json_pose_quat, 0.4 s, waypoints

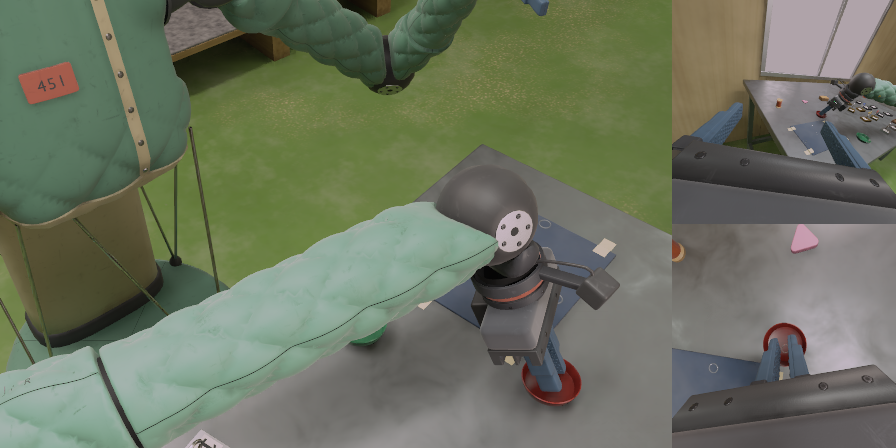R 817 164 845, 38 21 -90, 47 -88 0, 12. L 538 520 1023, 93 -35 -11, -36 -93 -2, 110. Camera 1034 -293 1501, -55 46 -70, 64 77 -1
{"right": {"position": [0.817, 0.164, 0.845], "rotation": [0.056, -0.945, -0.238, -0.216], "gripper": 0.012}, "left": {"position": [0.538, 0.520, 1.023], "rotation": [0.114, 0.732, -0.141, 0.657], "gripper": 0.110}}

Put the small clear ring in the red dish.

{"right": {"position": [0.816, 0.164, 0.840], "rotation": [0.058, -0.945, -0.238, -0.218], "gripper": 0.019}, "left": {"rotation": [0.113, 0.731, -0.141, 0.658]}}
